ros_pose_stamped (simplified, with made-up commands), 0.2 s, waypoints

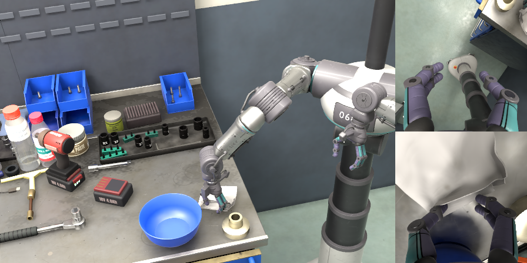R 372 -293 12, 0 -1 -100, 9 100 -1, 34, tips 0 -23 96, 8 23 96, -8 22 96. L 260 30 232, 23 -13 -97, -35 -94 5, 45, tips 0 29 96, 8 -27 97, -8 -28 97. Camera 1176 256 985, -66 -48 -58, -55 83 -7
right_pose: {position: {x: 0.3720, y: -0.2933, z: 0.0125}, orientation: {x: -0.046, y: -0.999, z: 0.006, w: 0.000}}
right_gripper: {position: 0.0342}
right_thumb: {thumb_x: 0.0000, thumb_y: -0.0228, thumb_z: 0.0957}
right_index: {index_x: 0.0076, index_y: 0.0230, index_z: 0.0962}
right_middle: {middle_x: -0.0076, middle_y: 0.0223, middle_z: 0.0965}
left_pose: {position: {x: 0.2596, y: 0.0298, z: 0.2323}, orientation: {x: 0.976, y: -0.173, z: 0.123, w: 0.046}}
left_gripper: {position: 0.0453}
left_thumb: {thumb_x: 0.0000, thumb_y: 0.0289, thumb_z: 0.0957}
left_index: {index_x: 0.0076, index_y: -0.0272, index_z: 0.0968}
left_middle: {middle_x: -0.0076, middle_y: -0.0282, middle_z: 0.0967}

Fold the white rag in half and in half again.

right_pose: {position: {x: 0.3721, y: -0.2956, z: 0.0122}, orientation: {x: -0.037, y: -0.999, z: 0.006, w: 0.000}}
right_gripper: {position: 0.0435}
right_thumb: {thumb_x: 0.0000, thumb_y: -0.0288, thumb_z: 0.0957}
right_index: {index_x: 0.0076, index_y: 0.0290, index_z: 0.0972}
right_middle: {middle_x: -0.0076, middle_y: 0.0273, middle_z: 0.0965}
left_pose: {position: {x: 0.2596, y: 0.0296, z: 0.2322}, orientation: {x: 0.976, y: -0.173, z: 0.123, w: 0.046}}
left_gripper: {position: 0.0454}
left_thumb: {thumb_x: 0.0000, thumb_y: 0.0289, thumb_z: 0.0956}
left_index: {index_x: 0.0076, index_y: -0.0275, index_z: 0.0968}
left_middle: {middle_x: -0.0076, middle_y: -0.0285, middle_z: 0.0967}
